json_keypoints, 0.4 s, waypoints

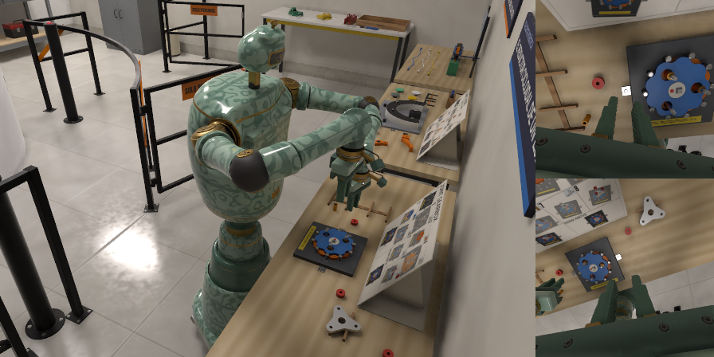R 440 -184 345, 0 0 -100, -9 -100 0, 22. L 413 82 126, 0 1 -100, -31 -95 -1, 22. Base. Camera 664 -1079 968, -38 75 -54, 88 47 4
{"right": {"points": [439.4, -184.9, 464.7, 441.7, -163.5, 344.8, 437.9, -205.2, 344.6]}, "left": {"points": [413.0, 81.6, 245.9, 407.1, 62.4, 125.8, 419.9, 102.0, 126.0]}, "base": [0.0, 0.0, 0.000]}

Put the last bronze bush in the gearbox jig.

{"right": {"points": [439.3, -185.4, 464.6, 441.7, -164.0, 344.7, 437.9, -205.7, 344.5]}, "left": {"points": [412.9, 81.2, 245.9, 406.9, 62.0, 125.7, 419.7, 101.6, 126.0]}, "base": [4.3, -48.7, 0.229]}
